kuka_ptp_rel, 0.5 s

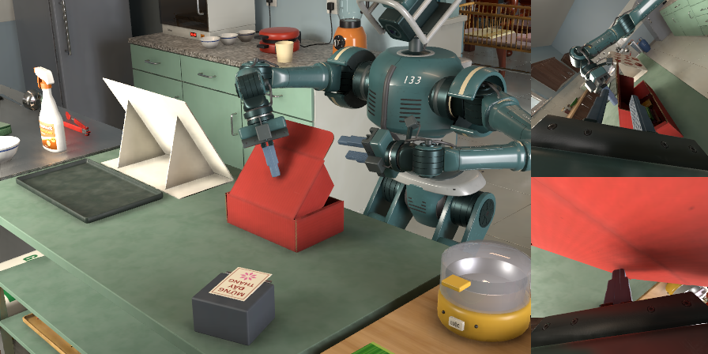R joints 98 16 -85 66 -72 79 1, 564 1 157, 4 40 -91, -76 60 24, 0. L joints 78 66 -78 100 -12 52 37, 469 146 225, 8 -99 -8, -52 3 -85, 38. Torso joints 341. Base. Camera 1693 1220 777, -63 -69 -36, -73 68 -3

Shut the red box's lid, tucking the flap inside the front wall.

L: PTP_REL {A1 0.10, A2 -3.12, A3 -0.96, A4 -3.09, A5 4.63, A6 3.78, A7 9.47}
L: GRIP(40.8)
